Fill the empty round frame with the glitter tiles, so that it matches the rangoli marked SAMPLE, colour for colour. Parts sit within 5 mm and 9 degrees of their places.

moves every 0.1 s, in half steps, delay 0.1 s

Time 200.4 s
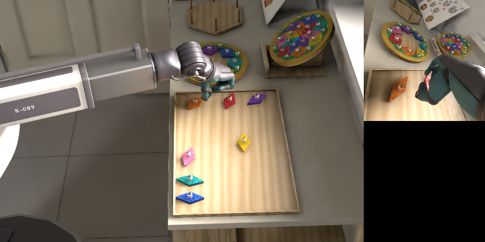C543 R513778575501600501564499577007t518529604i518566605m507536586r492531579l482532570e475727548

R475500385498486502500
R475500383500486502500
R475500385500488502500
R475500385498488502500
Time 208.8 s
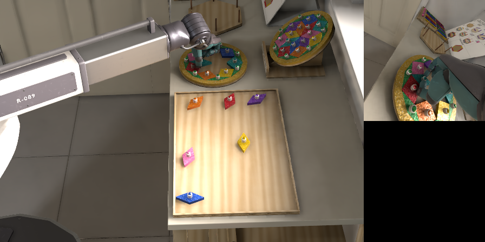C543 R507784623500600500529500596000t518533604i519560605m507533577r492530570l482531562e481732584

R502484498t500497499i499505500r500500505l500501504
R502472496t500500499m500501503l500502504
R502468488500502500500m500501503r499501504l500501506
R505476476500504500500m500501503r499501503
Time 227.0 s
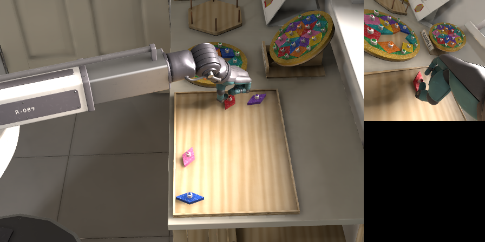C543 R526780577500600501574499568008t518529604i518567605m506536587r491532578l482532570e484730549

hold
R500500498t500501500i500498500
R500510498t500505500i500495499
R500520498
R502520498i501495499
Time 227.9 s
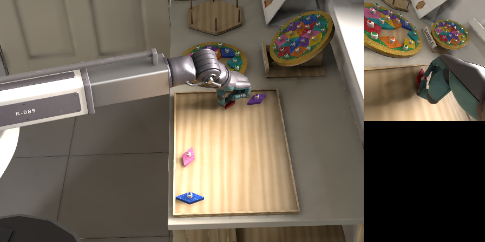C543 R526785577500600500573500568000t518534604i519559604m507536587r491532578l482532570e484733549

Rt500501498i500498498m500499497r500499497l500500499
Rm500498496r500499496l501499497
Rt500503499i500498499m500498496l501499496
R502498498m500498496r500499496l501499496
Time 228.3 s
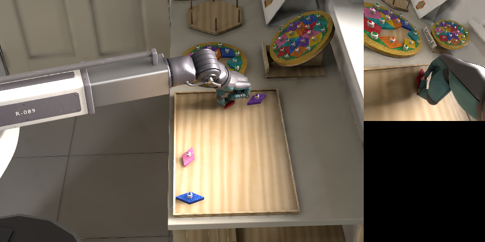C543 R526785577500600500573500568000t518534603i519558603m507535584r491531576l482531568e484733549

R502486498m500498496r500499496
R500472500500502500500i500497499m500499496r500499496l501500498
R500466506500506500500m500499497r500499496l501500498
R500466514500512500500
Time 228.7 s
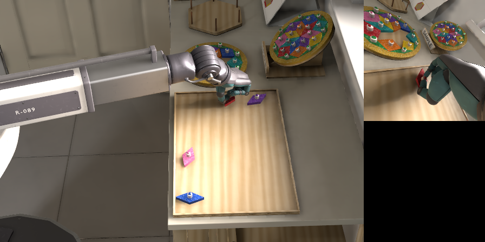C543 R526781577500600500574500567000t518535604i519558604m507533580r492530572l483531564e484731549

R499474530500522502500m500500498r500500496
R497484548500530500500
R498492570500536500500
R498496584500536500500
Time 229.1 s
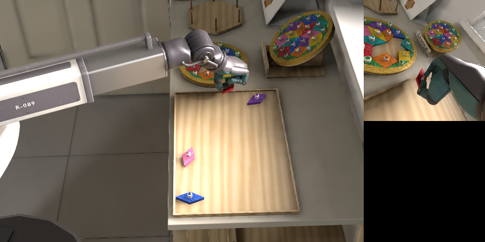C543 R525777585500600500585500553000t518535604i519558604m507533577r492530570l483531562e481726557

R498498590500536500500
R496498590500536500500
R496498592500536498500
R496500590500536498500
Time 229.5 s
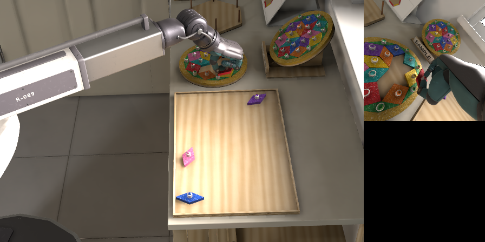C543 R525776604499600500596501529000t518535604i519558604m507533577r492530570l483531562e478726578

R496504580500536500500
R498508566502536500500
R499508548502530500500
R501506530500522500500
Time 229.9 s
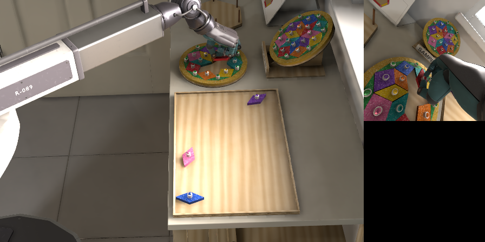C543 R524778620500600500600500503000t518535604i519558604m507533577r492530570l483531562e476726600

R500504514500512500500
hold
hold
hold
R500510498500498500500
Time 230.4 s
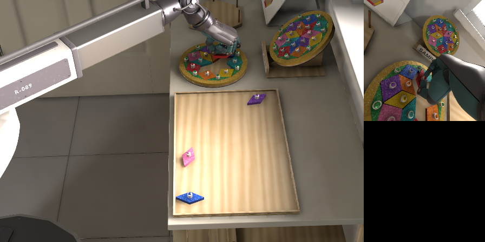C543 R524778623500600500600500496000t518535604i519558604m507533577r492530570l483531562e476727606

R500520498500496500500
R500522498
R500518498
R502514500
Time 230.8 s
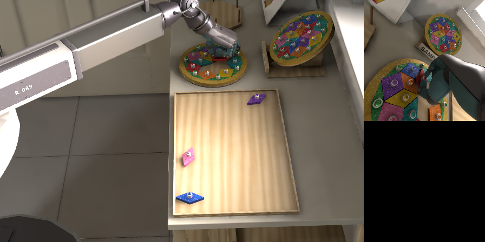C543 R524782623500600500600500497000t518535604i519558604m507533577r492530570l483531562e476730606

R504510500
R504506502
R504504502
hold
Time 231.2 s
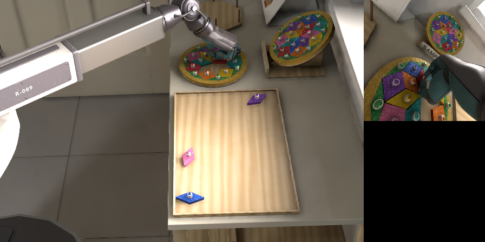C543 R525784624500600500600500497000t518535604i519558604m507533577r492530570l483531562e476732606

hold
hold
R502498498i500498499r500500499
Rt500499500i500499500r500501500l500500499
Ri500501500r499500500l499500500
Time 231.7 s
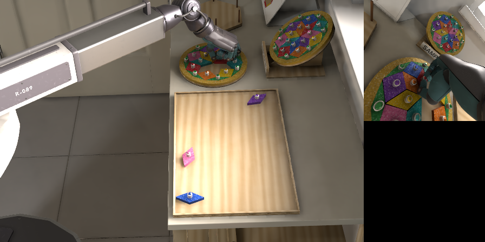C543 R525784624500600500600500497000t518535604i519558604m507533577r492530570l483531562e477733606

R500498498t500499500r500500499l500500501
Rt500499500i500502500r500499500l500500501
Rt500498500l501500500
Rt500495500i499505501m500500501l501500501
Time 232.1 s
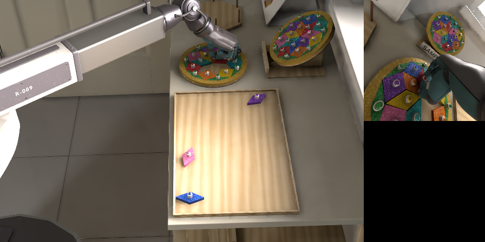C543 R525784624500600500600500497000t518534604i519559604m507533577r492530570l482530562e477732606

R502496498t500494501i499507501m500501503r500501503l500501502
R502484498t500497500m500502505
R500472496m500503505r499502504l500500502
R498470490500506500500m500501503r499501505l500501506
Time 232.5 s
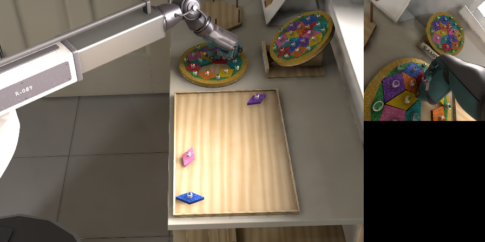C543 R525783624500600500600500497007t518528605i518566605m507534580r492530573l482531563e477731606

R495476478500514500500m499501503l500501506
R489486458500524500500r500500502l500501502
R482494434500532500500m500501502r500500501l500501502
R476498413500536500500m500501502l500501502
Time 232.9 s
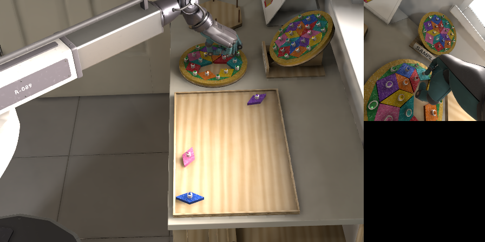C543 R523778620500600500599500488008t518529604i518567605m506536584r491531578l482532568e475727605

R472500399500536502500
R467500391500536502500m500500502
R467500389498536500500l500500501
R469500387498538500500
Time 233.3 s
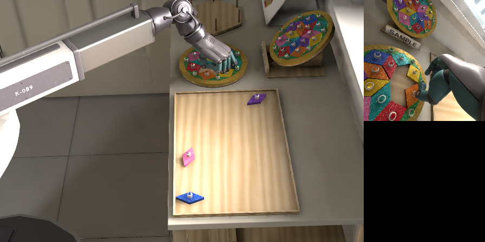C543 R517778600500600501593500463008t518529604i518567605m506537586r491532579l482533570e469727593

R469500389498538502500
R469500389498538502500
R467500391498536502500
R467500389500536502500
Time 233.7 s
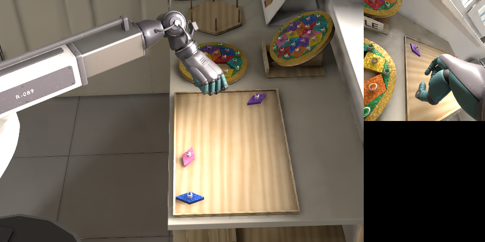C543 R510778577500600500579500439008t518529604i518567605m506536587r491532579l482532570e464727579

R469500389500538500500
R469500389498538500500
R469500389498536502500
R469500389498536502500
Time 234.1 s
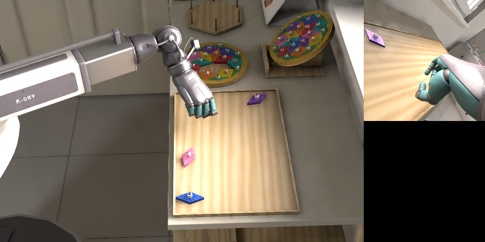C543 R503778555501600501561500421008t518529604i518567605m506536587r491532579l482532570e460727564

R469502391498538502500
R472508403498538502500
R476512417498536500500
R485512440498530500500
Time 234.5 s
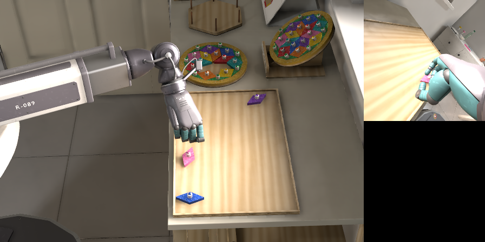C543 R496778533500600501538501407008t518529604i518567605m506536587r491532579l482532570e459728549

R491510460500522502500
R496506480500512502500
hold
hold
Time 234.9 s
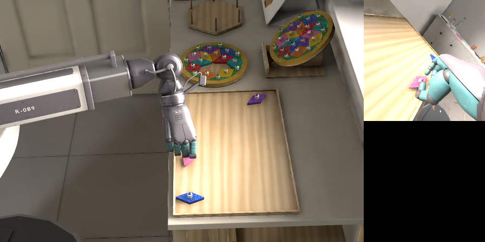C543 R494780524500600501522501402008t518529604i518567605m506536587r491532579l482532570e460729544

hold
R502512498t500504500i500497500
R500522498t500505500i500495499
R500522498
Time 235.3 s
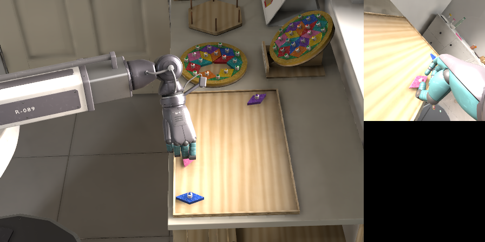C543 R494782524500600500522500402005t518530604i518566605m506536587r491532579l482532570e460730544

R502514498i501495499
R502508498i501495499
Rt500501500
Rt500502500i501496499
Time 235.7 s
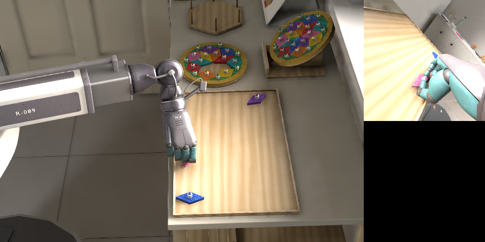C543 R494785524500600500522500402000t518534604i519560604m506536587r491532579l482532570e460733544

Rt500501500i500499500
Rt500502499i500498499m500499498r500499497l501500499
Rt500501498m500498496r500499496l501499496
R500498498t500503498i500496498m500498496
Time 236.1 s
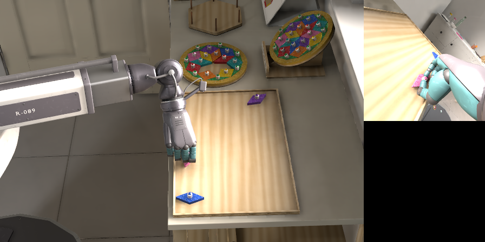C543 R494785524500600500522500402000t518535604i519559604m506536586r491531578l482532569e460733544

R500484498m500498496r500499496l501499496
R502472500m500498496r500499496l501500497
R504466506500494500500m500499496r500499496l501500497
R506468516500486500500r500499496
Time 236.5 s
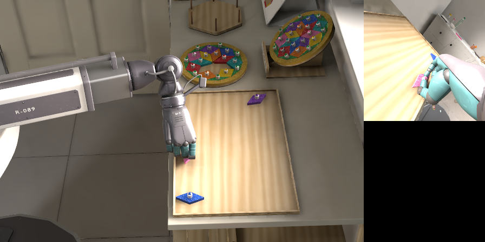C543 R494781524500600500522500402000t518536604i519558604m507533581r491530573l483531564e460730544

R513476536500476500500
R519486556500468500500t500501499i501496498m500500498r500500497
R526494575500464500500
R528498589500462500500
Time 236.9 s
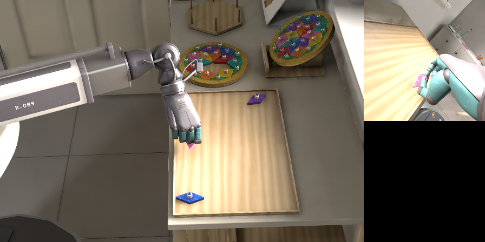C543 R497776534500600500540500408000t518536604i519558604m507533578r491529571l483531562e459726549

R530500597500462500500
R532500599502462500500
R532500599502464500500
R532500599502462498500
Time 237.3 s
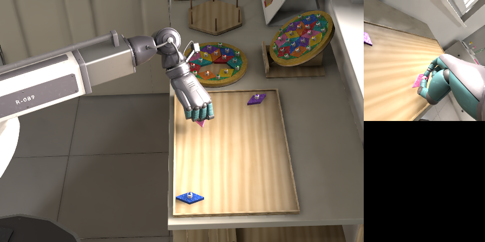C543 R503776554499600499563500423000t518536604i519558604m507533577r492530570l483531562e460726562

R530500599502462498500
R530500597502462500500
R532500597502462500500
R532500597502462500500
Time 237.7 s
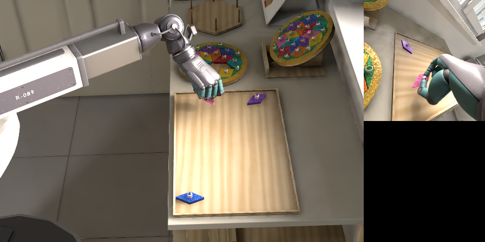C543 R510776575499600499582500442000t518536604i519558604m507533577r492530570l483531562e463726575

R532500601504462500500
R532498599504464500500
R532498597502464500500
R532500595502462498500
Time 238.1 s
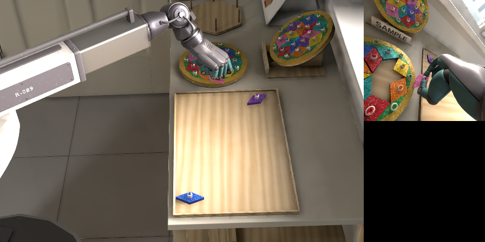C543 R517776596499600499594500466000t518536604i519558604m507533577r492530570l483531562e468726588

R528506585502462498500
R524508573502464500500
R517508550502470500500
R511508530502478500500
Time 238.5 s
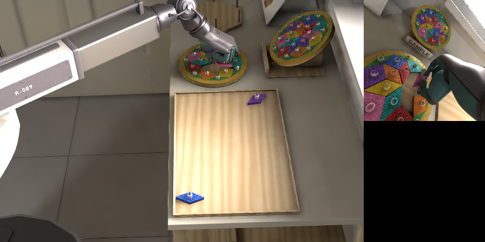C543 R522777614500600499600500492000t518536604i519558604m507533577r492530570l483531562e473726598

R506504512504488500500
hold
R500500498
R500500498
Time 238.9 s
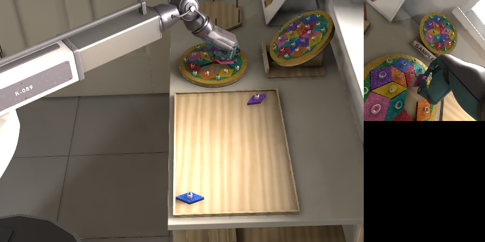C543 R523778616500600500600500500000t518536604i519558604m507533577r492530570l483531562e475727599

hold
hold
R502510498500508500500
R504520498500514500500
R502522498500510500500
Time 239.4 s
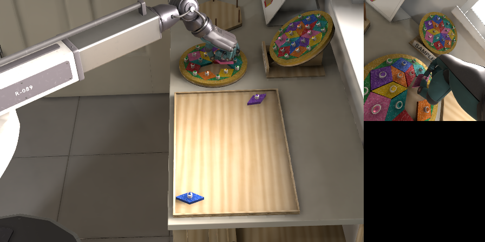C543 R523779616500600500600500497000t518536604i519558604m507533577r492530570l483531562e475728599

R502518498
R502514498
R502510498
R504506498
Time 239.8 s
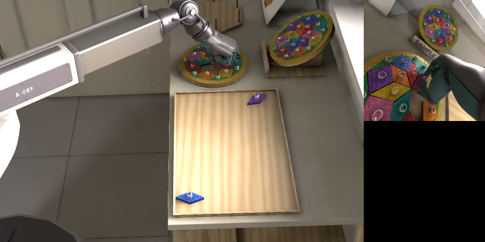C543 R524783616500600500600500493000t518536604i519558604m507533577r492530570l483531562e475732600

R504504498500498500500
hold
hold
hold
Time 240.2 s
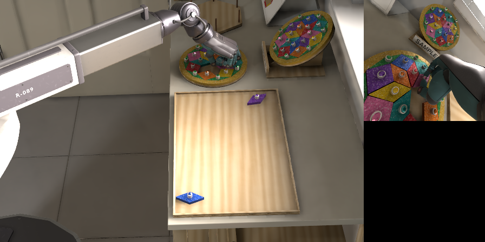C543 R524784616500600500600500494000t518536604i519558604m507533577r492530570l483531562e475733600

Rt500501500i500498499r500500499
R502498498t499500500i500499500r500500501l499500500
Rt500499500i500501500r499500500l499500500
Rr500500499l501500500
Rt500498500i500501500r500500499l501500500
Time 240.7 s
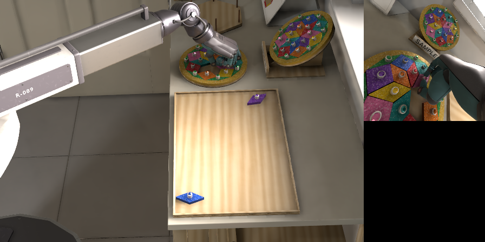C543 R524784616500600500600500494000t517535604i519559605m507533577r491529571l482531562e476732600

Rt500498500i500501500
Rt500494501i499505501m500500501r500500501l500500501
R500498498t500494500i499507501m500501503r500501503l500500504
R500486498t500497500m500501505l500500505
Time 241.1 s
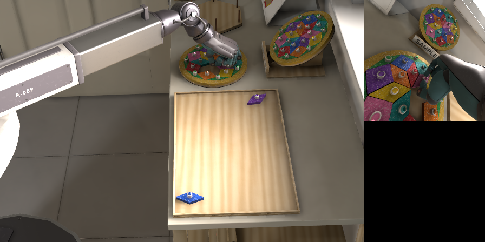C543 R524784616500600500600500494000t517532605i519561605m507533578r492530571l483531562e476732600

R500472498t500500499m500501505r500501503l500500505
R498468490500506500500m500501505r500501503l500500504
R495474478500512500500r500501503l500501502
R493484458500520500500m500501503l500501502
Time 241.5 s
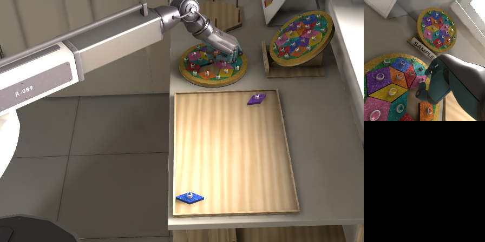C543 R524780616500600500600500492006t517529604i518567606m507534583r492531575l482531567e475729600

R488494436500530500500i500499499m500501502l500501502
R482498414500534500500r500500501l500501502
R477500397500534502500l500501502
R475500387500534502500
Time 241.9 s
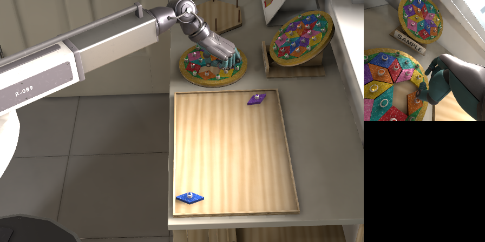C543 R521778604500600500596500474006t517529604i518566605m507535586r492532578l482532569e472727594

R475500387498534500500
R475500387498534500500
R477500387498536502500
R475500387498536502500
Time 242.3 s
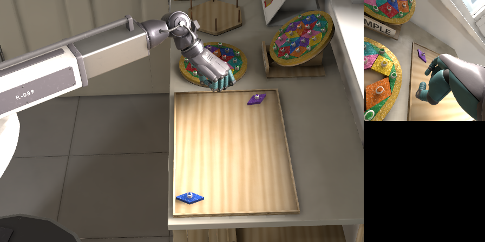C543 R515778580500600501587500451006t517529604i518566605m507536586r492532578l482532570e467727578

R475500387498534500500
R475500385498534500500
R477500387500534502500
R477500387500536502500
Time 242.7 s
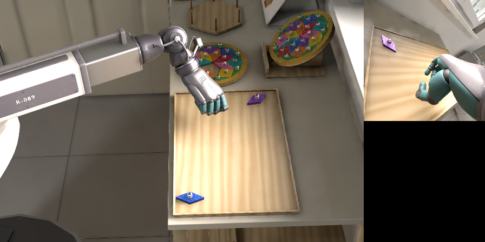C543 R510778557500600500572500431006t517529604i518566605m507536586r492532578l482532570e464727563

R475500387498536500500
R475500385498534500500
R475500385498534502500
R477500385498536502500
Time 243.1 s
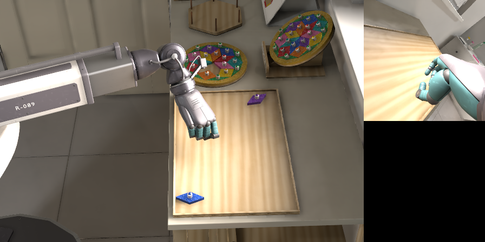C543 R504778534500600501552500415006t517529604i518566605m507536586r492532578l482532570e462727548

R477500387498536500500
R475500387498534500500
R475500389498534502500
R480506398500534502500
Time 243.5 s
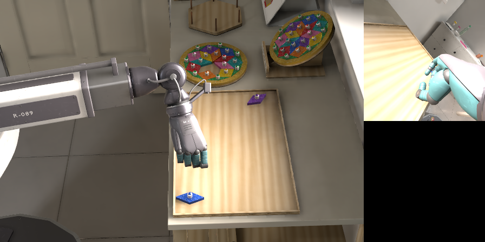C543 R499778510500600500529500404006t517529604i518566605m507536586r492532578l482532570e462727532

R484512412500534500500
R488512436498528500500
R491510458498522500500
R495506478498512502500
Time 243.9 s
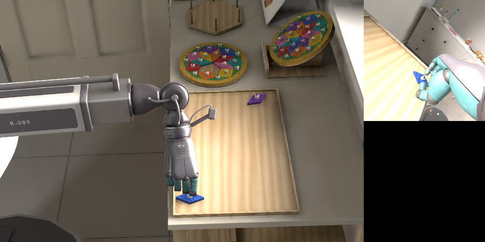C543 R495779492500600501507501400006t517529604i518566605m507536586r492532578l482532570e464729519

hold
hold
R502500500500500500500
R502502498t500501500i500499500
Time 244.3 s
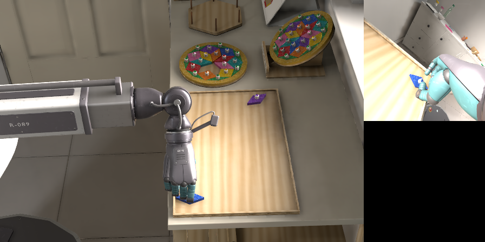C543 R494780490500600500501500400006t517529604i518566605m507536586r492532578l482532570e465729517

R500512498t500505500i500496500
R500522498i500496500
R500522500i501495499
R500516498t500502500i501495499
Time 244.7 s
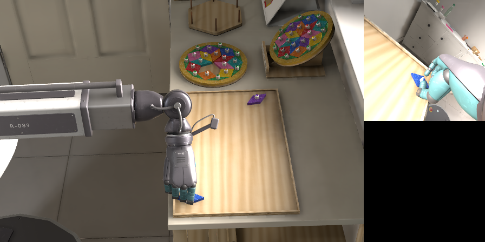C543 R494783490500600500501500400001t518533604i518563605m507536586r492532578l482532570e465731517

R500508498i501495499
Rt500502500i500496499
Rt500499499i500499499
Rt500501499i500499499m500499497r500499496l501499498
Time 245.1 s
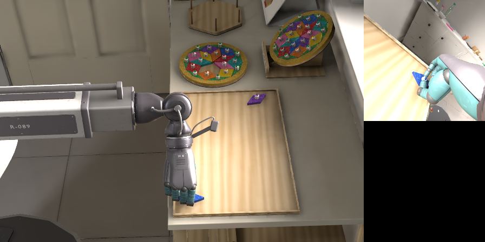C543 R494784490500600500501500400000t517535604i519559604m507536586r492532578l482532570e465733517

Rm500498496l501499496
Rt500503499i500497499m500498496r500499496
Rm500498496r500499496l501499496
R500488498m500499496r500499496l501500497
